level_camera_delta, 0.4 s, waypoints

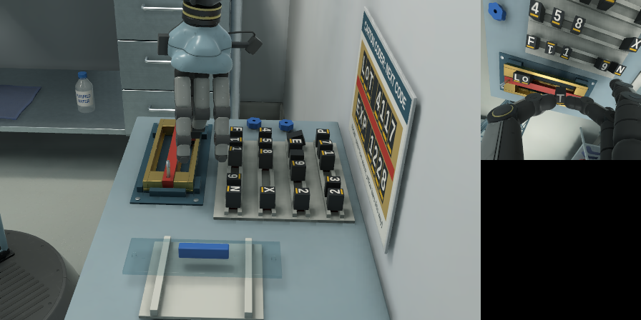R -70 469 898, -9 100 0, 22 2 -98, 12, tips 0 -20 158, 30 97 176, 0 16 160, -30 98 175. Base. Camera 572, 1 52 85, 100 -2 0

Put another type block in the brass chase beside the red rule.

R485523506497526501488t500506497i500500500m500492496r500500500 B499500500
